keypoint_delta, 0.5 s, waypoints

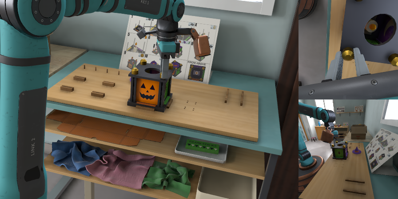R 80 446 1124, 1 100 0, -11 0 99, 24. Camera 607, 3 44 90, 100 -7 0

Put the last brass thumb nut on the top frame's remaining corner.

R500503500477501534522500465
